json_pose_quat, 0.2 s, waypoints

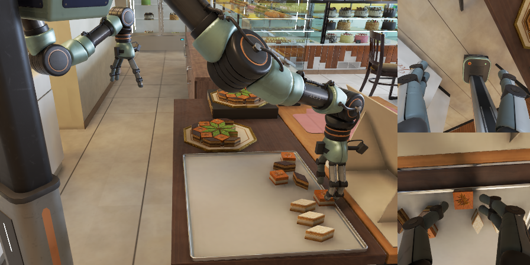R 406 -586 53, -1 0 -100, -76 -65 0, 57, tips 0 -38 146, 12 37 147, -12 36 147. L 436 218 202, 0 0 -100, 0 -100 0, 126, tips 0 75 145, 12 -74 147, -12 -74 147. Base. Camera -404 -768 546, 73 55 -41, 60 -80 1
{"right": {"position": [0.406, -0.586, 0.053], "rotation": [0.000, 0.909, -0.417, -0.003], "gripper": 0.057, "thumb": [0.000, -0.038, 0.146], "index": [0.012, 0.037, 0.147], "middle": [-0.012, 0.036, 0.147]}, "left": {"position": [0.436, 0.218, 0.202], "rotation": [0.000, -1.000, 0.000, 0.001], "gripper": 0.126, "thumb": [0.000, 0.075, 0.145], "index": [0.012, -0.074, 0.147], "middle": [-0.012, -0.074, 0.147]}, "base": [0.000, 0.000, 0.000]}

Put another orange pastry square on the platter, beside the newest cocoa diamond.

{"right": {"position": [0.408, -0.586, 0.036], "rotation": [0.000, 0.911, -0.413, -0.002], "gripper": 0.036, "thumb": [0.000, -0.026, 0.146], "index": [0.012, 0.025, 0.147], "middle": [-0.012, 0.024, 0.147]}, "left": {"position": [0.437, 0.218, 0.202]}}
